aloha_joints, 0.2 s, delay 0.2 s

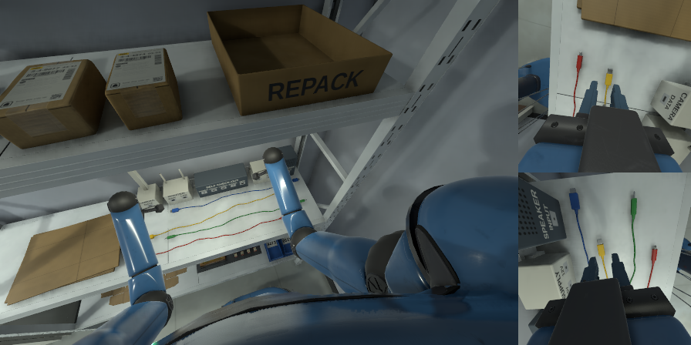R joints -1 19 90 -13 -107 81, 547 -257 87, 2 -21 -98, -99 -10 0, 27. L joints 11 13 98 -13 -109 77, 494 347 87, -1 21 -98, 100 5 0, 27. Torso joints 789. Base. Camera 101 -21 828, 59 -18 -79, -29 -96 0
[0.200, 0.219, 1.716, -0.218, -1.896, 1.348, 0.29, -0.011, 0.325, 1.564, -0.222, -1.867, 1.414, 0.29, 0.789, 0.000, 0.000, 0.000]

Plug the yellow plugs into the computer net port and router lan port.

[0.193, 0.242, 1.672, -0.217, -1.877, 1.368, 0.29, -0.009, 0.345, 1.519, -0.220, -1.841, 1.422, 0.29, 0.789, 0.000, 0.000, 0.000]
